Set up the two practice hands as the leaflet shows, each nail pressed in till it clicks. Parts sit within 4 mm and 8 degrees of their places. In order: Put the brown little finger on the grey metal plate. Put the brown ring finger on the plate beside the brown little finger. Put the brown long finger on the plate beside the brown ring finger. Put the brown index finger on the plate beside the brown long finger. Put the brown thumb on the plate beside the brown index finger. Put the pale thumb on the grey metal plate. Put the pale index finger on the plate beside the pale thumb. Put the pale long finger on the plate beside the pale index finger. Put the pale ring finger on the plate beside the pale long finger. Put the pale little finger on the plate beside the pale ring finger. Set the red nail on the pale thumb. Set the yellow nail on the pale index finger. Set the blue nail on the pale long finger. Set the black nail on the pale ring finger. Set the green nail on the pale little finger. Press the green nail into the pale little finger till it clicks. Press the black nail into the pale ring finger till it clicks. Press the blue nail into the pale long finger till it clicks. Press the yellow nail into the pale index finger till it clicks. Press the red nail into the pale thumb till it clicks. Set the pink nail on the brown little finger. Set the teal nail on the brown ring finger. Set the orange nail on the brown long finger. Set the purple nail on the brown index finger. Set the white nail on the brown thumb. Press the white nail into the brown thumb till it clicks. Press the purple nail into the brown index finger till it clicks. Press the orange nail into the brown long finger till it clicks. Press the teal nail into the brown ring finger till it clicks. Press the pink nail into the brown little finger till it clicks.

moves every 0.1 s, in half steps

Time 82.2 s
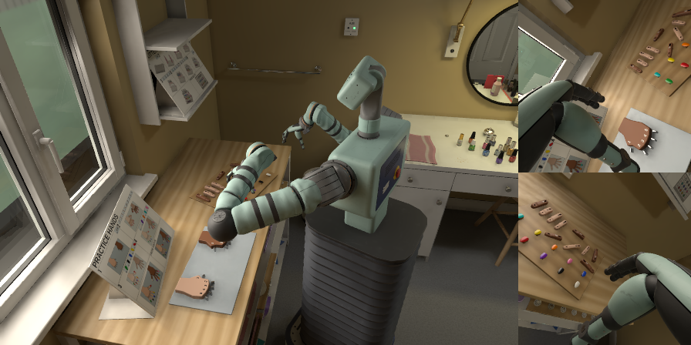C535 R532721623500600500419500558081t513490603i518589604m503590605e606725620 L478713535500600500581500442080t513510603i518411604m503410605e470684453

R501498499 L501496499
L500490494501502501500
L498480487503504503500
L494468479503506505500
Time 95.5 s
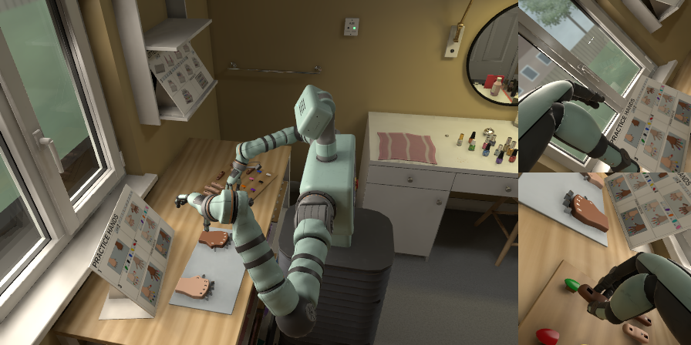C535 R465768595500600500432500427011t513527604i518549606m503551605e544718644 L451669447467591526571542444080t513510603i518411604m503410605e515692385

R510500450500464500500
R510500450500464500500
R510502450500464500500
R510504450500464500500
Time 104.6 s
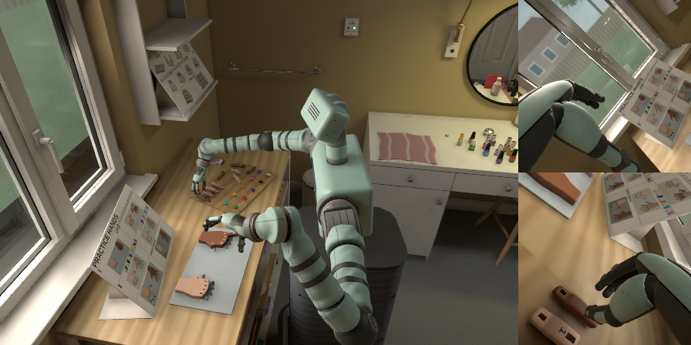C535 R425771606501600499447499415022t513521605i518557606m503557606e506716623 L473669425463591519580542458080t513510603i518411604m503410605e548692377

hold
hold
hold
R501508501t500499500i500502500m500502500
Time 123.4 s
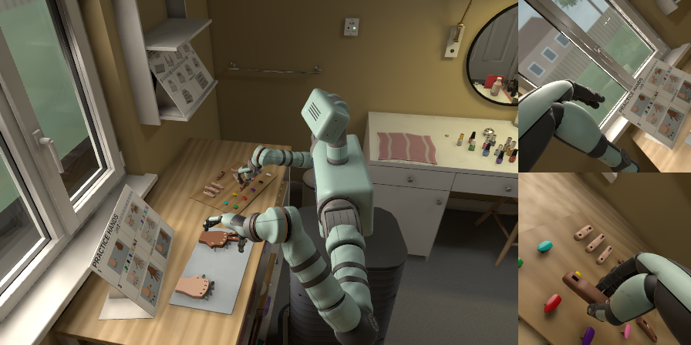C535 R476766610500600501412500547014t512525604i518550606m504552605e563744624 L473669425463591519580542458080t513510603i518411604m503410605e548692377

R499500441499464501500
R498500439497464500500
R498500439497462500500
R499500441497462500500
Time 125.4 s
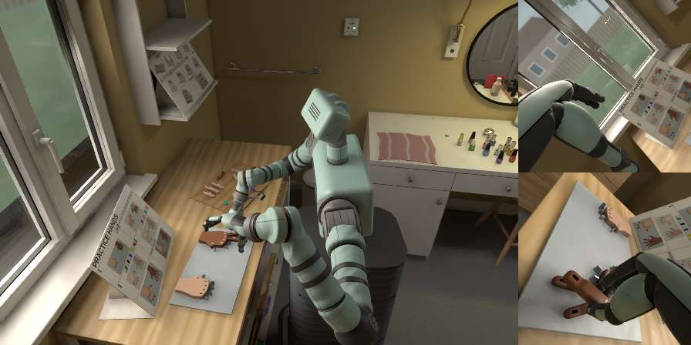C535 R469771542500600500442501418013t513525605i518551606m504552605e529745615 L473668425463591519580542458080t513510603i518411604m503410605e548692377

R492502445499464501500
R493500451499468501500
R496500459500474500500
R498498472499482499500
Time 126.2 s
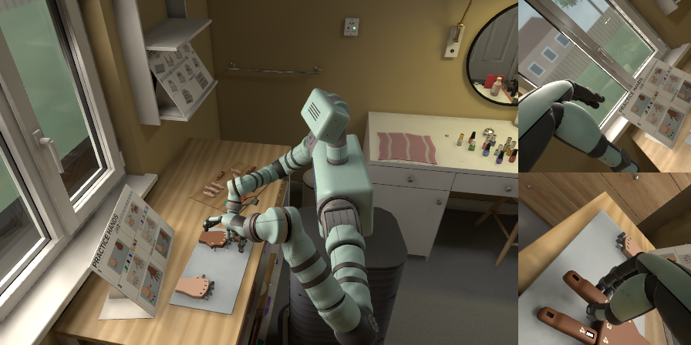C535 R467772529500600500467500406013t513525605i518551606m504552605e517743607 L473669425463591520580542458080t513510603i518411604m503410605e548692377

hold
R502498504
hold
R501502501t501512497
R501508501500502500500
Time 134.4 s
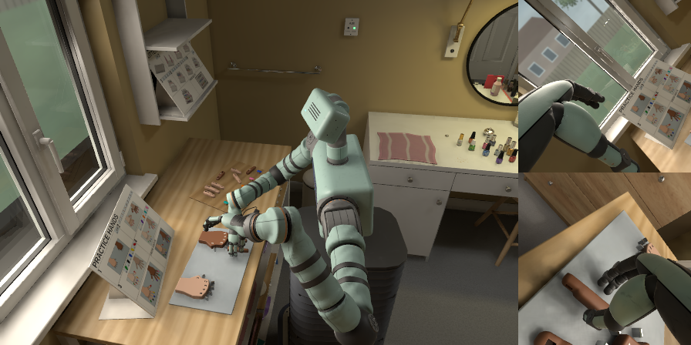C535 R469780521499600507480507402033t513516604i518564606m504561605e514746599 L473668425463591520580542458080t513510603i518411604m503410605e548692377

R506500502486482498500
R504500501489486498500
R503500500494492498500
R501498499499496499500
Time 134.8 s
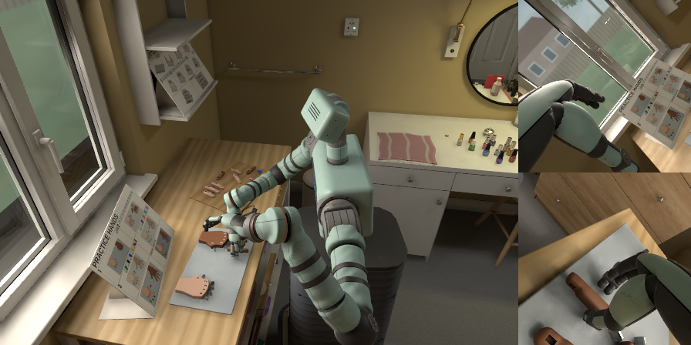C535 R470780521500600500489500401033t513516604i517562605m504561605e515746600 L473669425463591520580542458080t513510603i518411604m503410605e548692377

R501494496
R501494496
R503494497
R503494497
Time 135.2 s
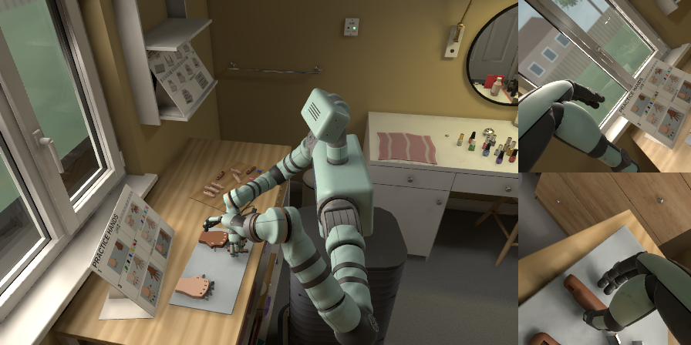C535 R470779520500600500489500401033t513516604i517562605m504561605e514746599 L473669425463591520580542458080t513510603i518411604m503410605e548692377

R501494496
R500494497
R500494497
R501494496
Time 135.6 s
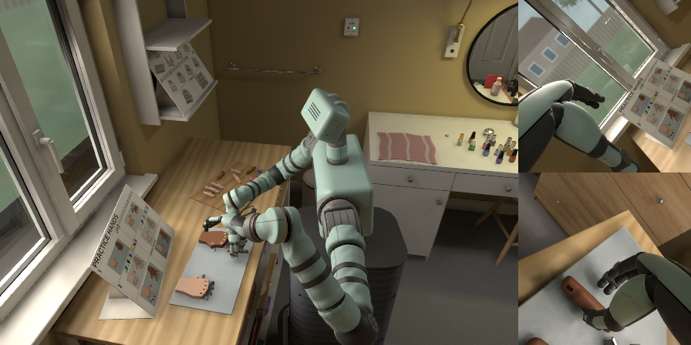C535 R469779518500600500489500401033t513516604i517562605m504561605e514745598 L473669425463591520580542458080t513510603i518411604m503410605e548692377

R501494496
R501494496
R501494496
R501496496
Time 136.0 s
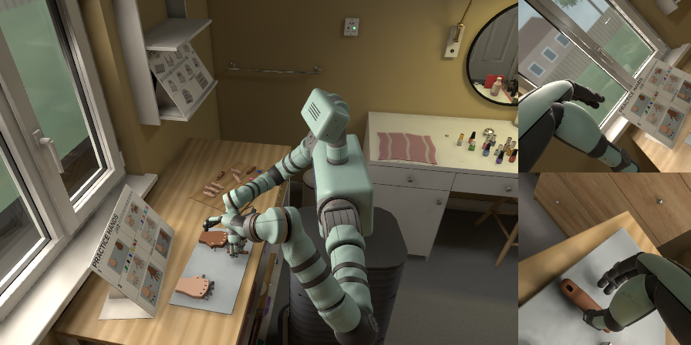C535 R469778517500600500489500401033t513516604i517562605m504561605e513745597 L473669425463591520580542458080t513510603i518411604m503410605e548692377

hold
hold
hold
hold
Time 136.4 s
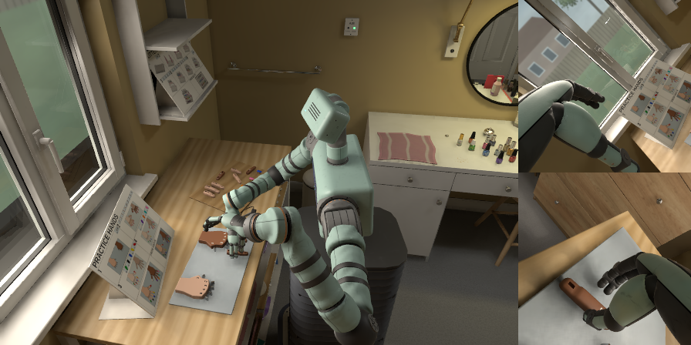C535 R469778517500600500489500401033t513516604i517562605m504561605e513745597 L473669425463591520580542458080t513510603i518411604m503410605e548692377

hold
hold
R499500507
R497504513499502501500t500504500i500497500m500499500
R498508511t500501500i500499500
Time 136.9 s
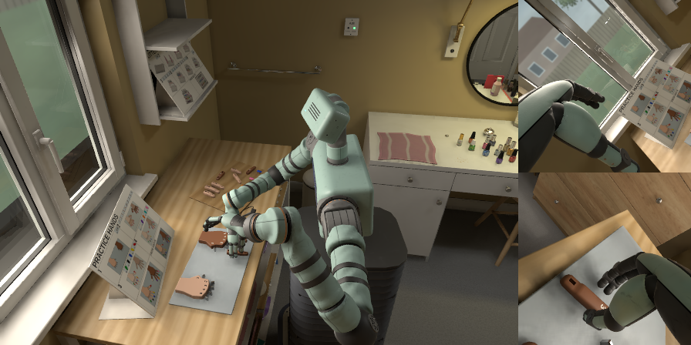C535 R469779518500600500489500401032t513517604i517562605m504561605e513745598 L473669425463591520580542458080t513510603i518411604m503410605e548692377

R500510506t500502500i500499500
R502506504t500506500i500496500m500498500
Rt500500501i501500500m500500501
Ri500501500
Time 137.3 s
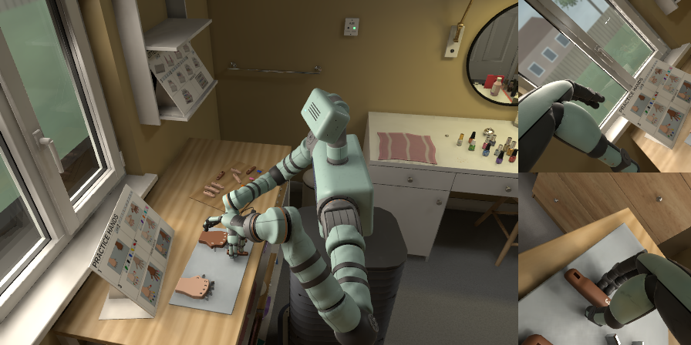C535 R468781519500600500488500401027t513520605i518559605m504560605e514746598 L473669425463591520580542458080t513510603i518411604m503410605e548692377

Rt500497500m500501500
Rt500503500i500497500m500497500
Rt500506500i500496500m500494500
Ri500496500
Rt500505500i500496500m500494500
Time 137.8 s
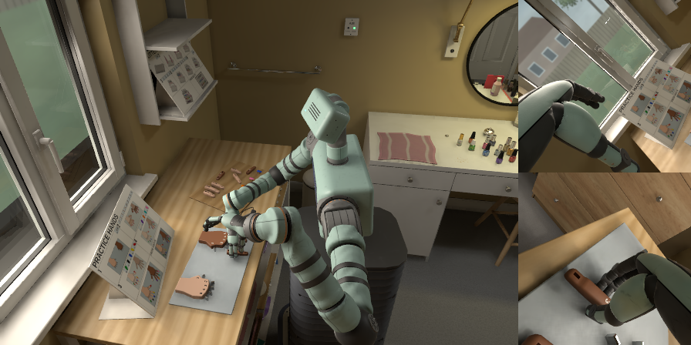C535 R468781519500600500488500401020t513523605i518557605m504555606e514746598 L473669425463591520580542458080t513510603i518411604m503410605e548692377

Rt500505500i500496500m500494500
Rt500505500i500495500m500494500
Rt500500499i500495500m500500499
Rt500504499i500499500m500498499
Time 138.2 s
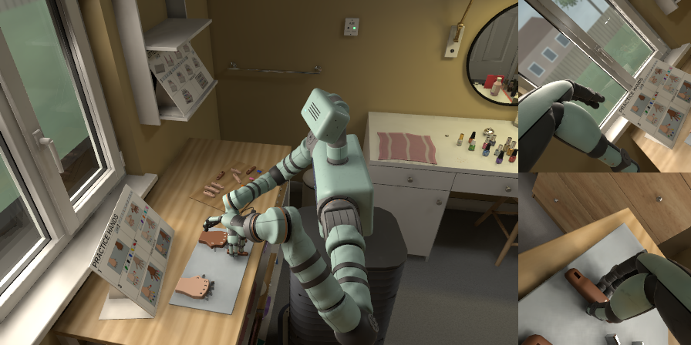C535 R468781519500600500488500401015t513525605i518553606m504552606e514746598 L473669425463591520580542458080t513510603i518411604m503410605e548692377

Rt500509497i500498499m500496498
Rt501513496i500496498m500495498
Rt501513496i500494498m500495498
Rm500494498
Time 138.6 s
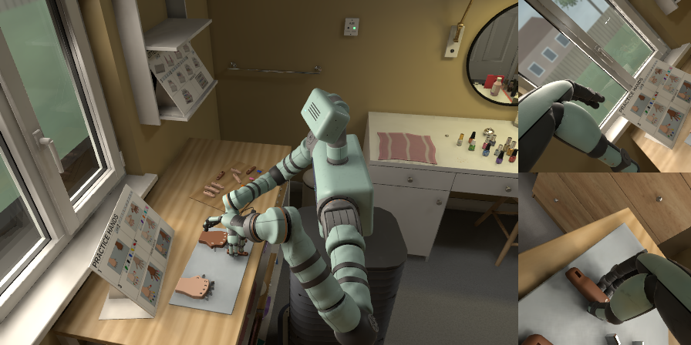C535 R468781519500600500488500401013t513527604i518553605m503552606e514746598 L473669425463591520580542458080t513510603i518411604m503410605e548692377

hold
hold
R501482501
R501466501500502500500
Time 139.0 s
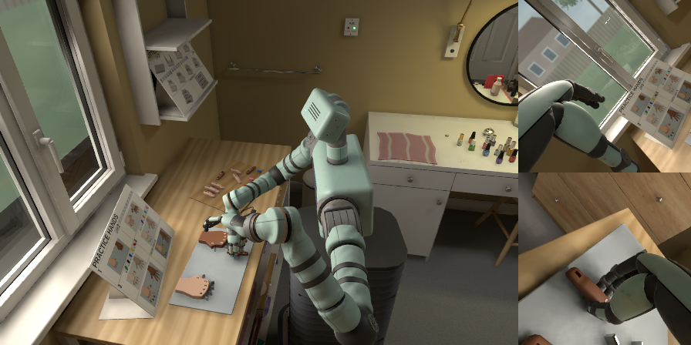C535 R468779519500600500488500401013t513527604i518553605m503552606e514746599 L473669425463591520580542458080t513510603i518411604m503410605e548692377

R501458511500508500500
R499458523500516500500
R497472537499522499500e512496526
R496486547500524497500e523502528
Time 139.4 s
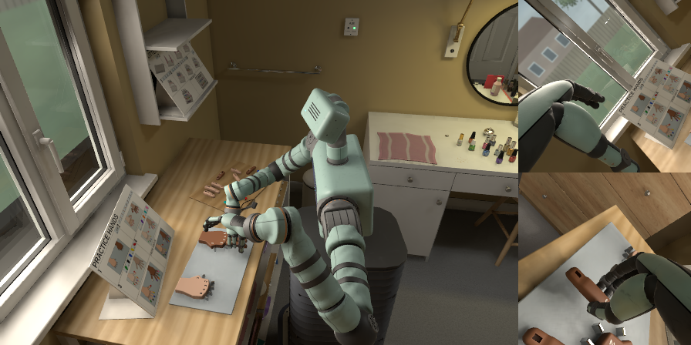C535 R468772523500600500477500403013t513527604i518553605m503552606e514743603 L473669425463591520580542458080t513510603i518411604m503410605e548692377

R498496541501520499500e520502523
R499500528500512500500
R498498514500506500500
hold
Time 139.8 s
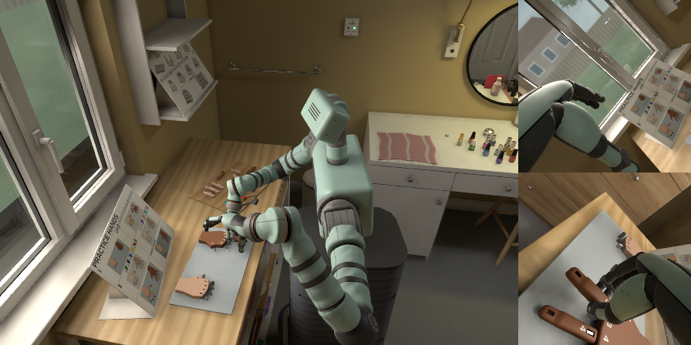C535 R467772530501600500467500406013t513527604i518553605m503552606e517744607 L473668425463591520580542458080t513510603i518411604m503410605e548692377

hold
hold
R503500503499498501500
R503504503499494501500
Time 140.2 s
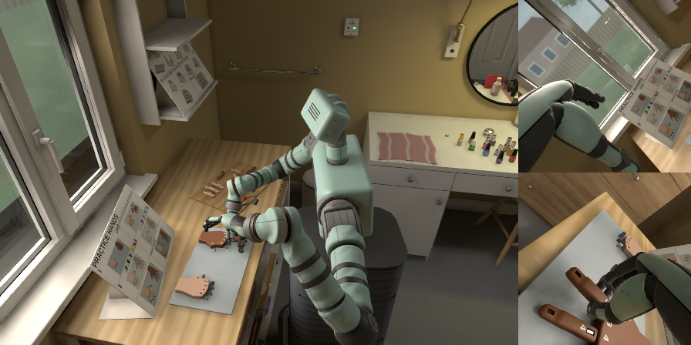C535 R467772530500600500468500405013t513527604i518553605m503552606e518744607 L473669425463591520580542458080t513510603i518411604m503410605e548692377

R501506501499494501500
R501504501499494501500
R503504503499494501500
R503506503499494501500
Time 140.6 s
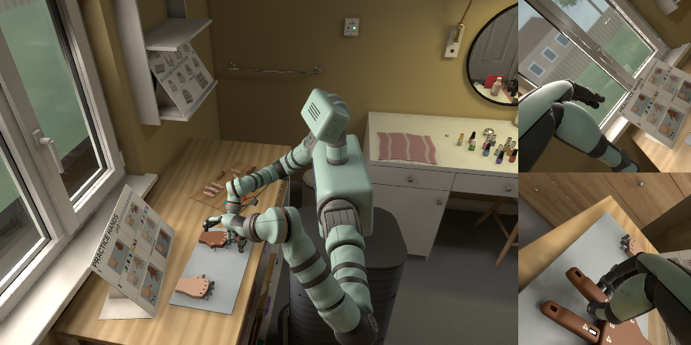C535 R467774530499600499473499404013t513527604i518553605m503552606e518744607 L473669425463591520580542458080t513510603i518411604m503410605e548692377

R501512501
R501514501
R501514501
R501512501500504500500
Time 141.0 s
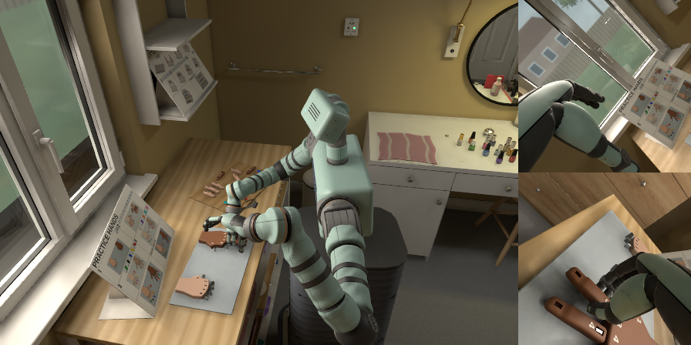C535 R467778530499600499473499404013t513527604i518553605m503552606e519745607 L473669425463591520580542458080t513510603i518411604m503410605e548692377

R501508501499506501500t500511497i499493498
R501506501499506501500
R501506499500504500500
R503506500500504500500
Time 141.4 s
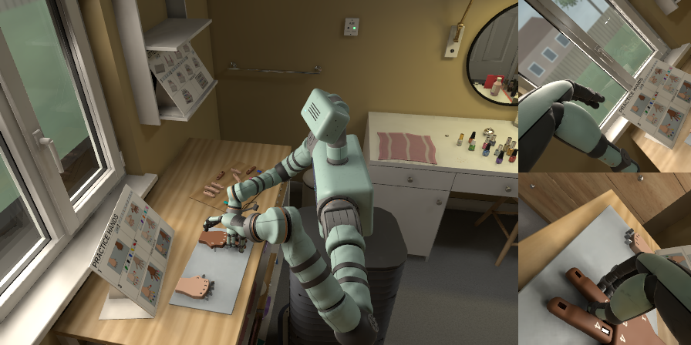C535 R467780530499600498469498405013t513526604i517553605m503552606e521747606 L473669425463591520580542458080t513510603i518411604m503410605e548692377

R501502501
hold
hold
Rt500509498i500495499m500496499
Rt500503499i500498499m500499499
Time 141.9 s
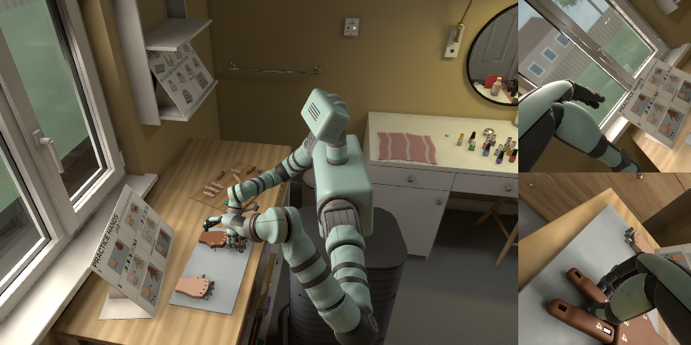C535 R467780530499600498469498405014t513526605i517553605m503552606e521747606 L473669425463591520580542458080t513510603i518411604m503410605e548692377

Rt500499500i500501500m500501500
Rt500499500i500501500m500501500
Rt500498500i500502500m500502500
Rt500498500i500503500m500503500
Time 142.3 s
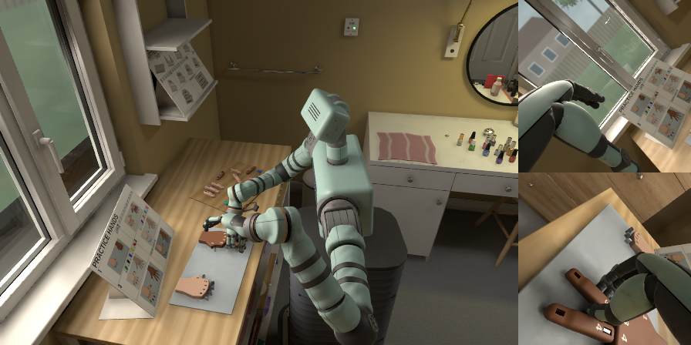C535 R467780530499600498469498405018t513524605i517555605m503554606e521747606 L473669425463591520580542458080t513510603i518411604m503410605e548692377

Rt500497500i500503500m500503500
Ri500501500
hold
Rt500498500
hold
Rt500497500
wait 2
R503484503
